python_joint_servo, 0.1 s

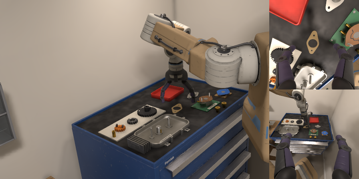R joints 156 9 -106 137 -34 -20 -90, 314 57 324, 57 65 -50, 76 -66 0, 126, tips 0 -74 146, 0 74 147. L joints 108 38 -124 79 -67 16 -148, 469 370 41, 6 -1 -100, -16 -99 0, 113, tips 0 65 147, 0 -64 147. Torso joints 588. Base. Camera -776 463 634, 92 6 -39, 3 -99 -10
right.servo_j([2.728, 0.165, -1.847, 2.390, -0.599, -0.357, -1.571])
right.gripper.move(0.126)
right.move_thumb(0.000, -0.074, 0.146)
right.move_index(0.000, 0.074, 0.147)
left.servo_j([1.883, 0.660, -2.156, 1.375, -1.173, 0.274, -2.587])
left.gripper.move(0.113)
left.move_thumb(0.000, 0.065, 0.147)
left.move_index(0.000, -0.064, 0.147)
torso.move(0.588)
base.move(0.000, 0.000, 0.000)

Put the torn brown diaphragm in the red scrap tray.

right.servo_j([2.727, 0.162, -1.849, 2.393, -0.599, -0.363, -1.568])
left.servo_j([1.964, 0.793, -2.120, 1.675, -1.090, 0.081, -2.428])
left.gripper.move(0.100)
left.move_thumb(0.000, 0.058, 0.146)
left.move_index(0.000, -0.054, 0.146)
torso.move(0.590)
